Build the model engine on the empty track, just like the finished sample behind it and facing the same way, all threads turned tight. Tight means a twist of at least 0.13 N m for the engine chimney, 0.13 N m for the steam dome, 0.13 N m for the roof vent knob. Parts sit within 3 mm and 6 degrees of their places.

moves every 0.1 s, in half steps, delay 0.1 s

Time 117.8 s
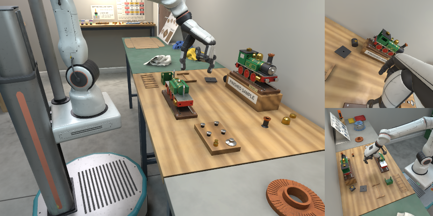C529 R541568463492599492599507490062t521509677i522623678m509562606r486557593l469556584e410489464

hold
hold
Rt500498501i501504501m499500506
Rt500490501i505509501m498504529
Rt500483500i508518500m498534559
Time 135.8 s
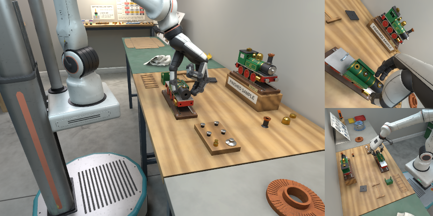C529 R525576425488595472597518518052t521529677i534604678m509603678r486557590l470556582e411474467

R509450502r500500502
R540458505503502500500
R572472508505506497500
R589492509505508497500
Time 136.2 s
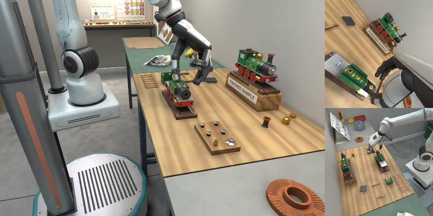C529 R529565425488595473597517518052t521529677i534603678m509603678r486557594l469556585e412474467

R589504512507506495500
R572510511507506495500
R552508507504504495500
R526504503
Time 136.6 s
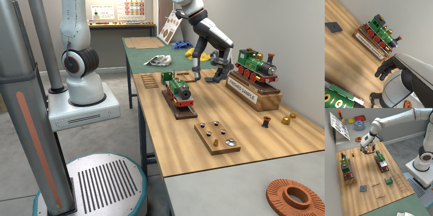C529 R549565428488597478598515513052t521529677i534603678m509603678r486557594l470556585e429474461

hold
hold
hold
B499499500
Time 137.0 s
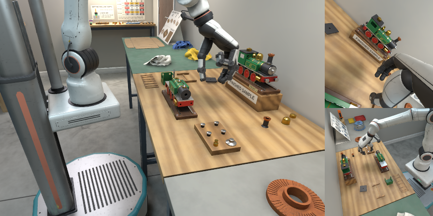C529 R551566428489597478598514513052t521529677i534603678m509603678r486557594l470556585e429475461

B494494500
B484484500
B473473499
B465464499
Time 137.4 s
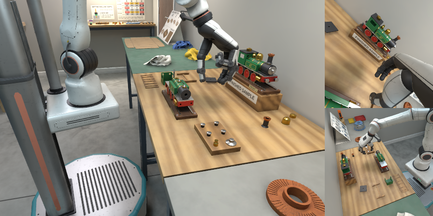C529 R550566425490597478598514513052t521529677i534603678m509603678r486557594l470556585e428475457

B462461499
B464464499
B470470499
B479479500
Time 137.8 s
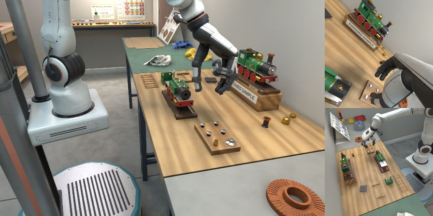C529 R542566402490597479598513513052t521529677i534603678m509603678r486557594l470556585e421475436

B490489500
hold
hold
hold
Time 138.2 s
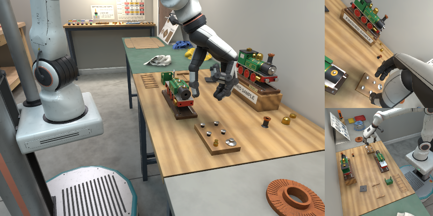C529 R539566395490597479598513513052t521529677i534603678m509603678r486557594l470556585e418475428

hold
hold
hold
R516502503501502498500t500502500i500498500m500498500
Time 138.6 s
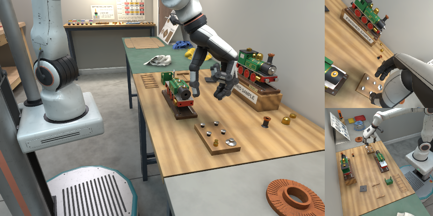C529 R539566395490597479598513513052t521529677i534603678m509603678r486557594l470556585e418475428

R537506505t500505500i500495500m500495500
R559514507504504498500t500505500i500495500
R575516510507506495500t500501500i500499500m500499500
R583518512507506495500t500507499i500497499m500497499r500500498l501500498
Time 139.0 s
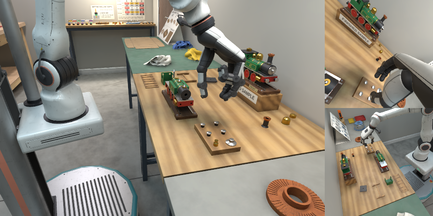C529 R547567396490598480599512511044t521534677i534599678m509599678r486557594l470556585e425476426

R593518513508508494500t500501500i500499500m500499500r499500500l501500500
R595520511506508492500t500504500i500498500m500498500r500500499l501500500
R593518513506506492500t501509498i499495499m500495499r500501497l500500497
R595518514508506491500t500499500i500500501m500500501r500500501l500500501
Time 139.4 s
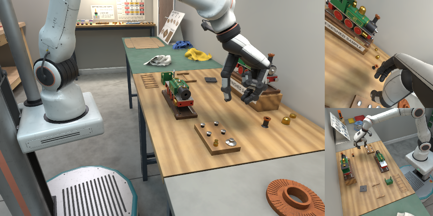C529 R570572399492599487599509506037t521538676i534596678m509597678r486557593l470556584e446484423

R596518513508508491500i500502501m500502501l500500501
R596520513506508492500
R596520513506508492500
R593520513508508491500
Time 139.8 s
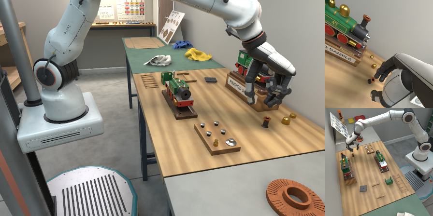C529 R589576402494600492600506501039t521537676i533597678m509597678r486557594l470556584e460492421

R591520513506508490500
R583526512505506491500
R572532511505506491500
R549534504
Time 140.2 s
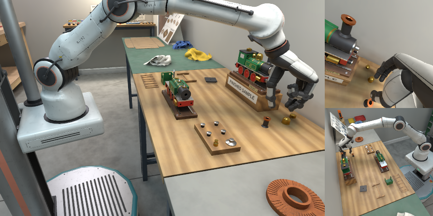C529 R611583405498600498600502495040t521536676i533597678m509597678r486557594l470556584e478512420

R524530502501502496500
R507516501
hold
R499496502
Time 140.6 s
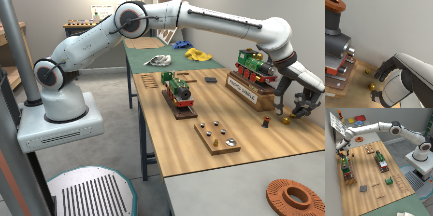C529 R616588406499600499600501494040t521536676i533597678m509598678r486557594l470556584e481517420

hold
R499498502501500498500
hold
R497506500
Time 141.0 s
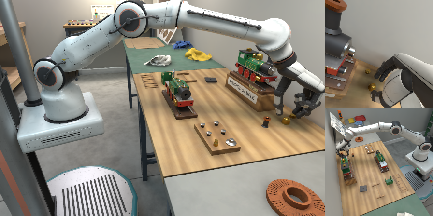C529 R617588406500600500600500494040t521536676i533597678m509598678r486557594l470556584e481516419

R497522500
R497534500
R497532500
R499520502
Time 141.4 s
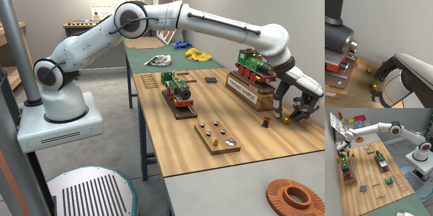C529 R617594406500600500600500494040t521536676i533597678m509598678r486557594l470556584e482517419

R497508500
hold
hold
hold
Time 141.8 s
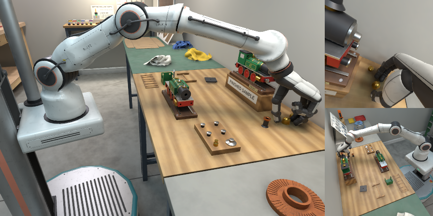C529 R617596406501600500600499494040t521536676i533597678m509598678r486557594l470556584e482517419

Ri500500499
Rt500502500i500496499m500496499
Rt500504500i500495500m500494500
hold
Rt500504500i500496500m500495500
Rt500504500i500495500m500494500
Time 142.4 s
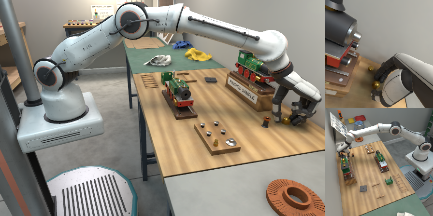C529 R616596406500600500600500494030t521539676i533592678m509591678r486557594l470556584e482517419

Rt500504500i500495500m500495500
Rt500504500i500495500m500495500
Rt500505500i500495500m500494500
Rt500505500i500495500m500494500
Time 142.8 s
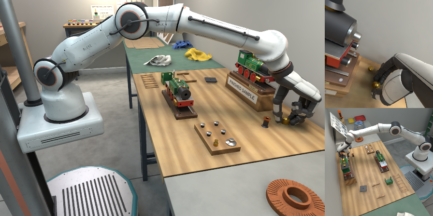C529 R616596406500600500600500494021t521543677i533586678m509585678r486557594l470556584e482517419

Rt500501500i500495500m500499500
R499500502t500504499i500499500m500498499
Rt500508498i499498499m500497498r500500497l501500498
Rt501512497i499497498m500495497r500500496l501500496
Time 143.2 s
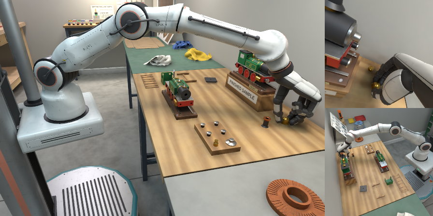C529 R617596406500600500600500494019t521543677i534583679m509583678r486557594l470556584e482517419

Rt501512497i499496498r500500496
R496496502t501512497i499495498m500494498r500500496l501501496
R493478502501496498500r500500496l501501496
R483458504501492498500r500501496
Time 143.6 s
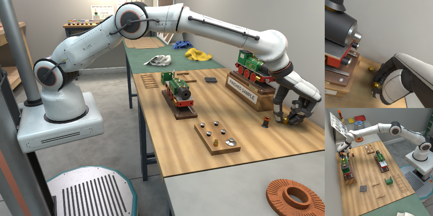C529 R616595406500600500600500495017t522544677i533583678m509582678r486557587l470557578e481517419

R465438510498482499500r500501496l500501497
R446432518500472500500
R435428521500466500500r500501496l500501497
R432426522502464501500
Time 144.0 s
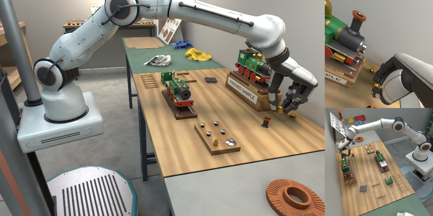C529 R608583409501600499599499510017t522544677i533583678m509582678r486558584l470558576e475508419

R431424526502464501500r499501497l500501497
R433426525502464501500
R431430523500462503500r499502499l500501499
R431436523502462504500
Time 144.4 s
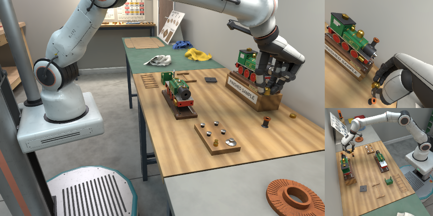C529 R594568414503600499593498537017t522544677i533583678m509582678r486559580l469559572e464496419

R433450525502462504500r500502499
R431464523503462503500
R431480523503464503500
R431490523502464504500
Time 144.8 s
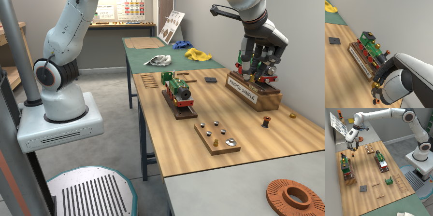C529 R579559419503600499579498561017t522544677i533583678m509582678r486560580l469560572e456490419

R433496525502462504500
R433498525500462503500
R431500523500464503500
R431500523502464504500
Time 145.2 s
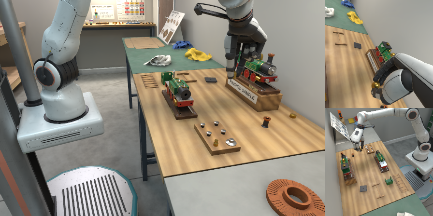C529 R565558424503600499559499581017t522544677i533583678m509582678r486561580l469560572e449486420

R431500523502462504500
R434500523500464503500
R433500525499464504500
R430500525501462506500
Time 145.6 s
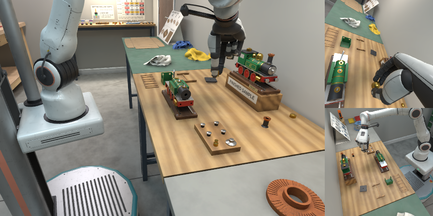C529 R551559429503600500535499594017t522544677i533583678m509582678r486561580l469560572e444483422

R432500522502462504500
R434500523500464503500
R433502525500464503500
R434504523499464504500
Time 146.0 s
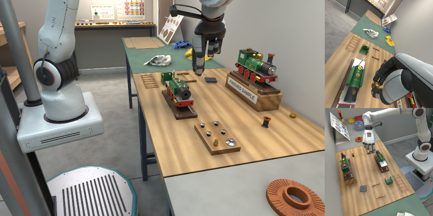C529 R534559435503600500504500600017t522544677i533583678m509582678r486561580l469560572e437480424

R435512521499464504500
R441518521501468506500
R456526515501476506500
R471528510500484503500
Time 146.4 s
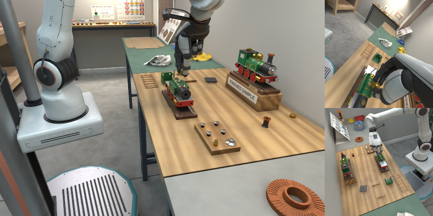C529 R523563439502600500483500599017t522544677i533583678m509582678r486561580l469560572e434478426

R486518504
hold
hold
R499500502502500501500
